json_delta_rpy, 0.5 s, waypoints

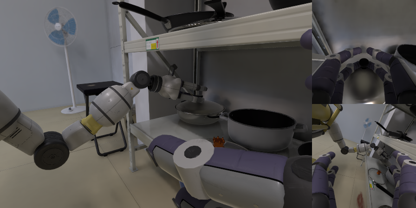R 488 -364 296, 22 97 -7, 91 -18 37, 202, tips 29 -117 235, 29 116 235, -29 116 235, -29 -116 235. L 1093 155 148, 88 -38 -27, -40 -92 -1, 16, tips 29 21 234, 29 -21 235, -29 -22 235, -29 23 235. Camera 285 -424 352, 63 73 -26, 75 -66 -3

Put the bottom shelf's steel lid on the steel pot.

{"right": {"position": {"x": -0.1, "y": 0.0, "z": -0.1}}, "left": {"position": {"x": 0.0, "y": -0.1, "z": -5.3}, "grip": 0.09, "thumb": {"thumb_x": 0.0, "thumb_y": 3.1, "thumb_z": 0.0}, "index": {"index_x": 0.0, "index_y": -3.2, "index_z": 0.1}, "middle": {"middle_x": 0.0, "middle_y": 15.0, "middle_z": -6.5}, "ring": {"ring_x": 0.0, "ring_y": -16.2, "ring_z": -6.4}}}
